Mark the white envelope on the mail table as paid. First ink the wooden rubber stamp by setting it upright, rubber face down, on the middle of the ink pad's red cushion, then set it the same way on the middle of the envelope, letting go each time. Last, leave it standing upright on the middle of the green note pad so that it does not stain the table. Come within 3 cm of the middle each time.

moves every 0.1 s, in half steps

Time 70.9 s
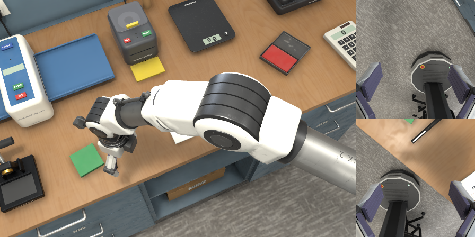C563 R457725337500600500537500593096e516622314 L411725221500600500537500593096e471622198

R503498498 L503498498
R515498507500502500500
R533498518500506500500
R556498534500512500500 L503498500
R576498549501516502500
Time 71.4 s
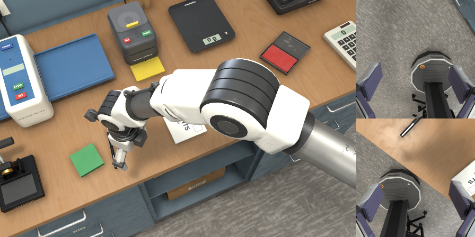C563 R465725342500600500542500591096e519618317 L411725221500600500537500593096e470622198

R589500557500520500500
R593500559500520500500
R594500560502520499500
R593500559502520499500
R595500558500522497500
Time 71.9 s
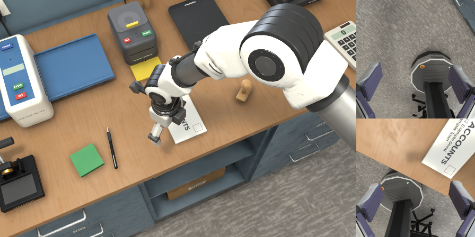C563 R488725358499600500557501582096e534610334 L411725222500600500537500593096e470622198

R594502560500522497500
R594502560502520499500
R594502560502520499500
R593502559502520496500
R593504559502520496500
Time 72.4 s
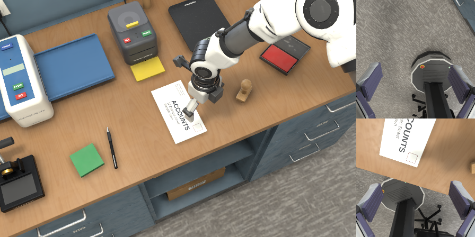C563 R512726374499600499571501570096e557610354 L411725222500600500537500593096e470622198

R595504558502522496500
R596506559502522499500
R596506559502522499500
R596510559502520496500
R589514557502520496500
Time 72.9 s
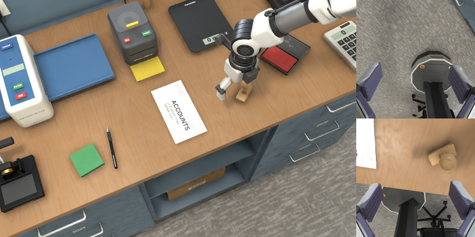C563 R535729389499600499583502556096e588619368 L411724222500600500537500593096e470622198

R580518551503518498500
R561518538503514498500
R538516519502510496500
R517510507
R508502501
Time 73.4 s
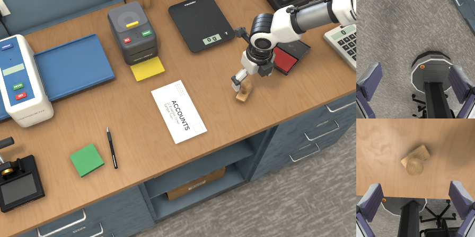C563 R546734397500600500588501548096e602629372 L411725222500600500537500593096e470622198

hold
hold
hold
hold
hold
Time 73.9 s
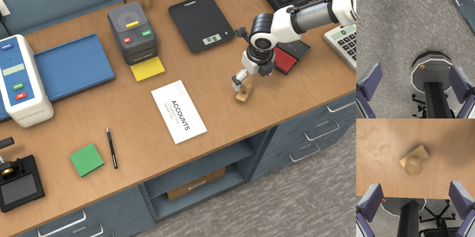C563 R546733397500600500588500548096e603629372 L411725222500600500537500593096e470622198

R501496494
R503494493
hold
hold
hold
hold
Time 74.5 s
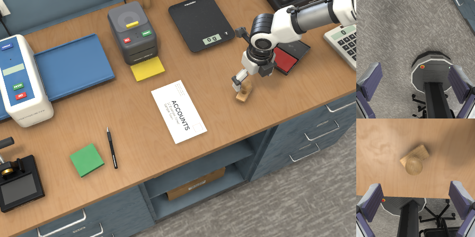C563 R546733396500600500588500548096e603629372 L411725222500600500537500593096e470622198

R498514504
R492536513
R492554516
R492558513
R496544505
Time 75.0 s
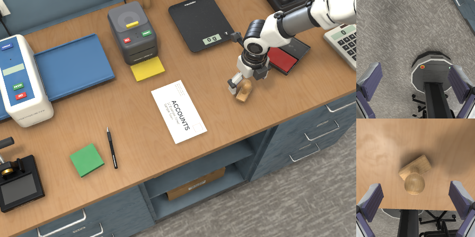C563 R544743400501600500588500548096e589630372 L411725222500600500537500593096e470622198

R500524500
R503506498
R504500495
hold
hold
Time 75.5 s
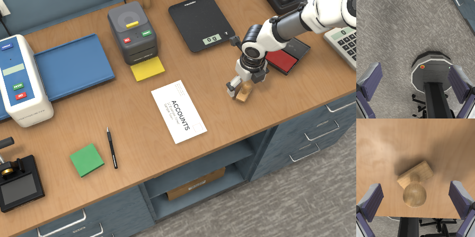C563 R544747400500600500588500548096e586632372 L411724222500600500537500593096e470622198

hold
R503496498500500500460
R503496498500500500460
R502496496501500502460
R502496496501500502460
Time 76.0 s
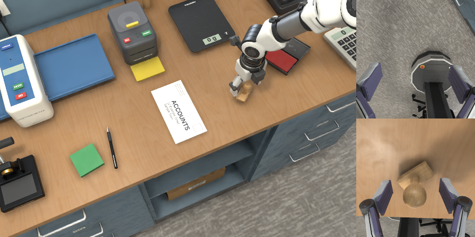C563 R543747400500600500588500548060e586632372 L411725222500600500537500593096e470622198

R502496496500500500460
R502496496500500500460
R502496496500500500468
hold
R506488498
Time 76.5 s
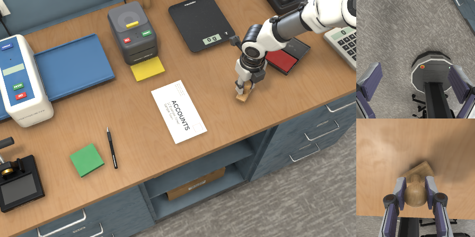C563 R543747400500600500588500548029e586632372 L411725222500600500537500593096e470622198

R507472500
R511460505500492500500
R518456512500478500500
R524462517500466500500
R527466520502462499500
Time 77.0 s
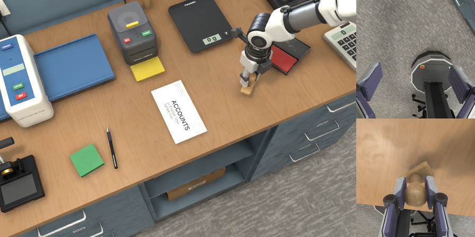C563 R547739403499600500580501560029e597630373 L411725222500600500537500593096e470622198

R529470524502462499500
R531474527502462499500
R534478527502462499500
R534480527502462499500
R535484529500462500500
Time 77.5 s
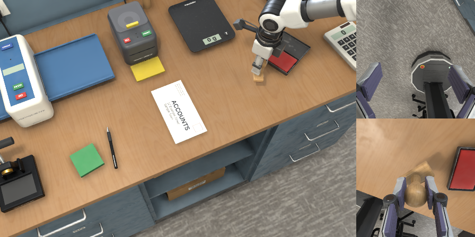C563 R554733411499600500555500583029e609634373 L411725222500600500537500593096e470622198

R535486529499462498500
R535488529502462499500
R536490531502460499500
R536494531502460499500
R535496529502462499500
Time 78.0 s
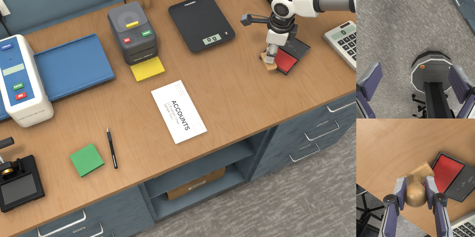C563 R562732420499600500523501597029e614639373 L411725222500600500537500593096e470622198

R535498529502462499500
R537500528500462500500
R537504528500462500500
R534508527502462499500
R531516527503462500500
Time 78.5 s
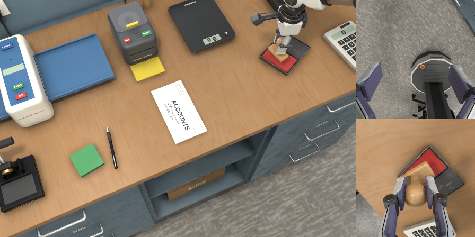C563 R570733428500600499492501600029e613641373 L411725222500600500537500593096e470622198

R528526522503464500500
R522526514502474499500
R513520505502488499500
R504510499
hold
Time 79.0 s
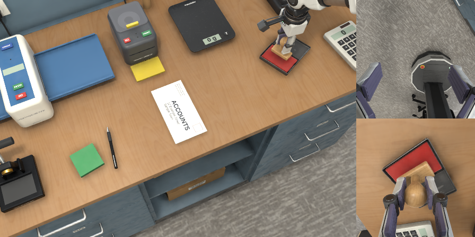C563 R575740433500600500470500595029e607642374 L411725222500600500537500593096e470622198

hold
hold
hold
hold
R504494492
hold
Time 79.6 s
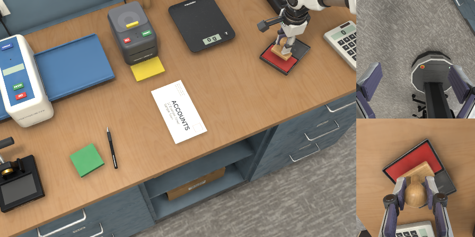C563 R575740433500600500470500596029e607642374 L411725222500600500537500593096e470622198

hold
hold
hold
R503506490
R504514488
R502516489
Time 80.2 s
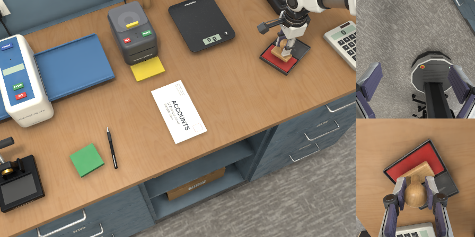C563 R575742432500600500470500596029e607642374 L411725222500600500537500593096e470622198

R503510493500500500540
R504502495500500500540
R504496495500500500540
R501496494500500500540
R501496494500500500529
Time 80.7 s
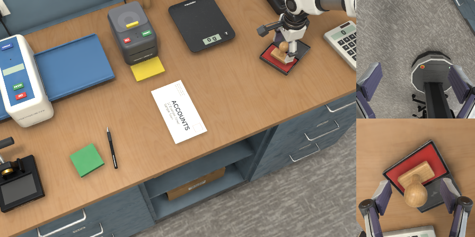C563 R575744432500600500470500596082e605643375 L411725222500600500537500593096e470622198

hold
hold
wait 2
R504494495
hold
hold
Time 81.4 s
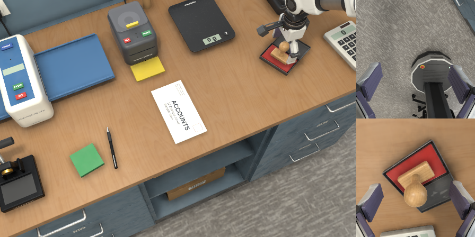C563 R575743432500600500470500596096e605643375 L411725222500600500537500593096e470622198

R501494494
hold
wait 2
R504496495501500502460
R504496495501500502460
R504496495500500500460
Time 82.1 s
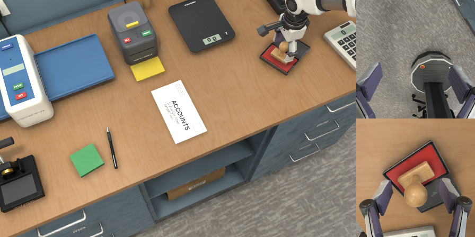C563 R575743432499600500470500595060e606643374 L411725222500600500537500593096e470622198

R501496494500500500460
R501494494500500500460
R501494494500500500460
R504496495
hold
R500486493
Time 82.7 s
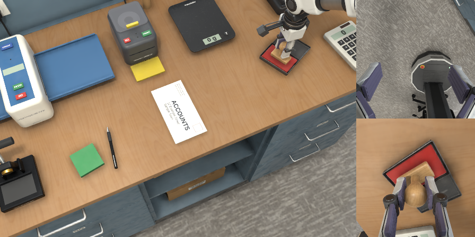C563 R575743432500600500470500595029e606643375 L411725222500600500537500593096e470622198

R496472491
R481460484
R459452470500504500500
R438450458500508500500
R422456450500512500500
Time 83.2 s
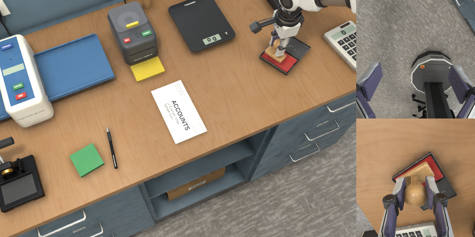C563 R567735427500600500473500596030e609638374 L411725222500600500537500593096e470622198

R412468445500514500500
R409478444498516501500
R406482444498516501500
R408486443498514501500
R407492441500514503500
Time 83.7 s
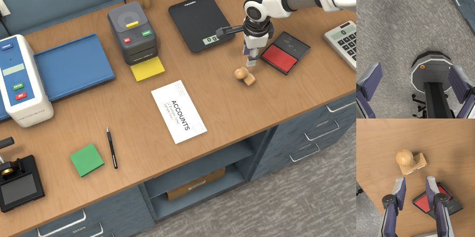C563 R545729415501600500485500599031e590627371 L411725222500600500537500593096e470622198

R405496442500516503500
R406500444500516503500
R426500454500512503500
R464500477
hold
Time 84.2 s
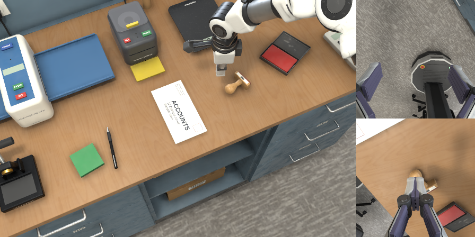C563 R523729402501600501497499600000e570622365 L411725222500600500537500593096e470622198

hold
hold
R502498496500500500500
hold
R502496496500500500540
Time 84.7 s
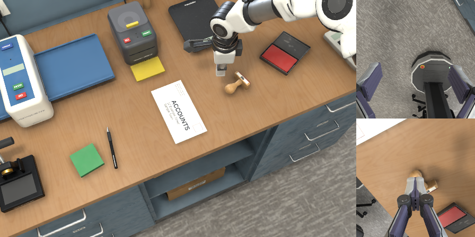C563 R523729403500600500497500600000e570622365 L411725222500600500537500593096e470622198

R505488497502496489540
R510480497503490473540
R517484496502486464540
R523496494502484462540
R525506497504484460540
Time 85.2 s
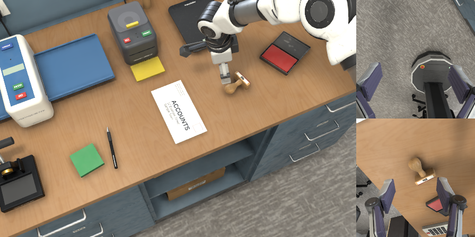C563 R526727403521598503488500599076e561623362 L411725222500600500537500593096e470622198

R525512497507484461520
R520516498508484463500
R519518496508484463500
R518518497511486463500
R516518498512486465500
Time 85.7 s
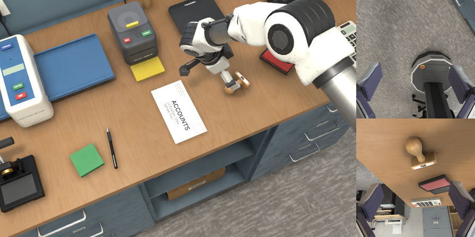C563 R531732403551585513474500597096e547631357 L411725222500600500537500593096e470622198

R513518498512484465500
R512518499512484465500
R510520497513484464500
R509520499515484465500
R506518498514486468500
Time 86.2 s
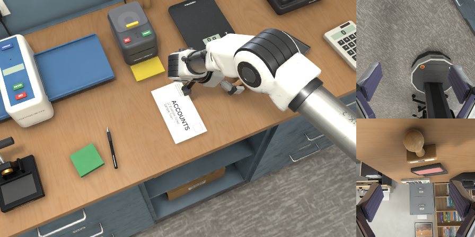C563 R533737403572563530461500592096e535645350 L411725222500600500537500593096e470622198

R506516498514488471500
R505510497509490481500
hold
R502496496502498499500
hold
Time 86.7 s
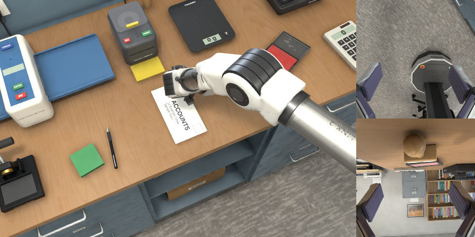C563 R534740403577550539455500589096e531653347 L411725222500600500537500593096e470622198

hold
R502498499
R502500499
R498516497500490500500
R493538493500476500500
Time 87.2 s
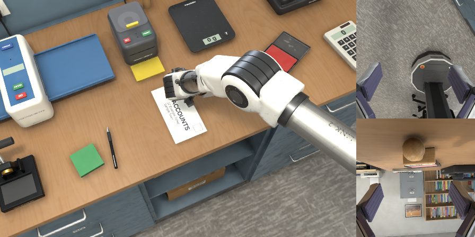C563 R533743403575550542451500587096e531654346 L411725222500600500537500593096e470622198

R492554489500472500500
R493558490500476500500
R495544493501486502500
R500526497501494502500
R502508499
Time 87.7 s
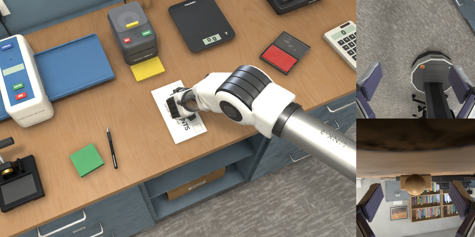C563 R532754402569550553439500579096e529661343 L411725222500600500537500593096e470622198

hold
hold
R502496496500500500460
R502496496500500500460
R500496497500500500460
R502498499500500500460
